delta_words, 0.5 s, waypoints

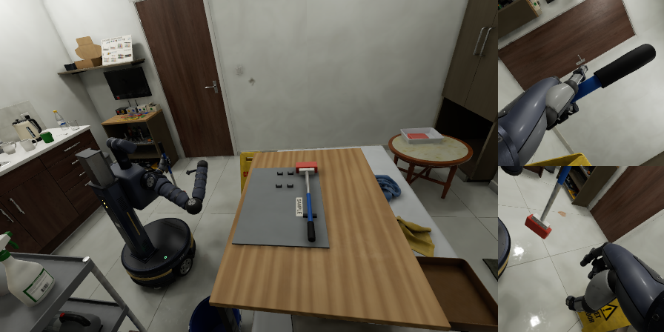R -487 915 1401, -5 99 9, -47 -10 88, 41, tips 15 8 124, 15 85 125, 7 43 74, -10 40 66, -21 39 60. L -723 778 1586, 87 -28 41, 46 11 -88, 0, tips 64 -97 78, 22 -39 61, 6 -39 52, -12 -37 47, -28 -35 52. Base. Camera 1583, -7 51 86, 99 14 0

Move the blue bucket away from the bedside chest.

R right 0 tipaway 0 open 1t500500500i500500500m500500498r500501500l501500499 L right 0 tipaway 0t500501501i500498497m500495500r500497499l500498497 B505500476
